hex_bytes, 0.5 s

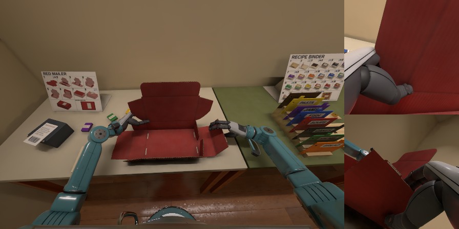R 206 497 335, -81 55 19, -54 -83 12, 47, tips 14 15 124, 21 76 126, 4 77 125. L -128 479 390, 88 45 15, 14 6 -99, 0, tips 19 -42 123, 21 -52 126, 4 -53 125. Base. Head 0 48. Camera 565, 0 74 67, 100 0 0

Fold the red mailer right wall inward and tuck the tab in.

925A0A9AE893A2F6939398078297FC8007CB7F38017E37F8800800800800800800FFF800800800800800800800800800800800800800800
